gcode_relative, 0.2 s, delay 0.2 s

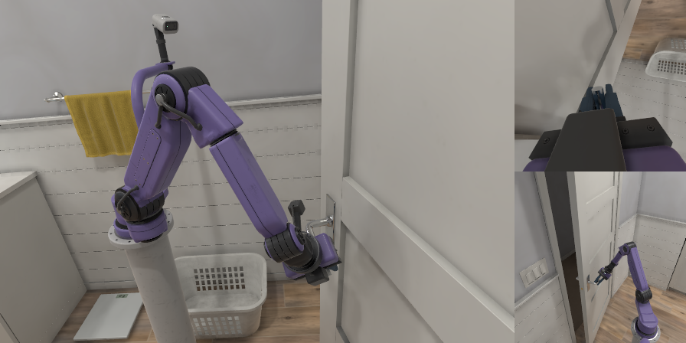R 457 -170 963, 40 53 -75, -89 4 -45, 21. Camera 361 -643 1416, -5 90 -43, 100 2 -9

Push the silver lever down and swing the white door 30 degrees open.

G91 G1 X-31.0 Y-18.7 Z10.3 A-6.5 B-1.8 C3.2 S0.0
